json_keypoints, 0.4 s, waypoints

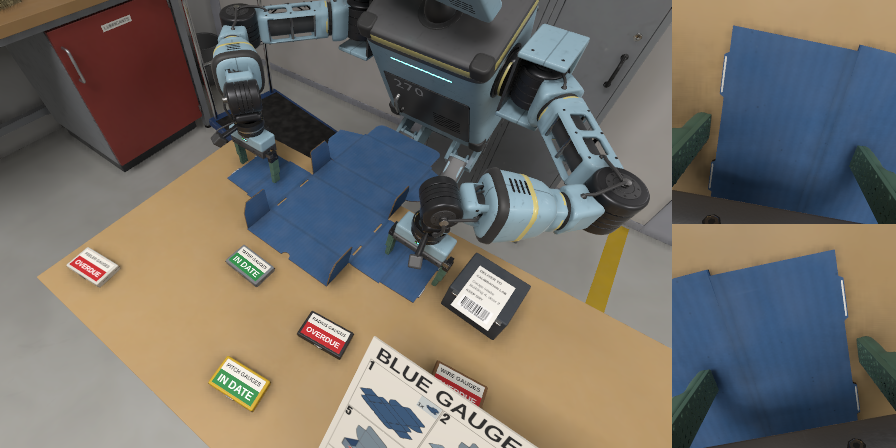R 537 -232 17, 0 4 -100, 0 -100 -4, 110. L 533 240 16, 1 -5 -100, 0 -100 5, 110. Base. Camera 993 371 712, -50 -37 -79, -62 78 3
{"right": {"points": [536.8, -236.5, 136.5, 536.7, -166.8, 19.1, 537.0, -296.7, 14.0]}, "left": {"points": [532.4, 246.0, 135.6, 533.7, 175.2, 19.0, 533.2, 304.8, 12.5]}, "base": [0.0, 0.0, 0.000]}

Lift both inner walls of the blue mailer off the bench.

{"right": {"points": [536.5, -228.4, 132.3, 536.5, -158.6, 15.0, 536.8, -288.5, 9.8]}, "left": {"points": [531.9, 238.0, 131.7, 533.3, 167.1, 15.1, 532.9, 296.7, 8.5]}, "base": [-0.3, 0.4, 0.000]}
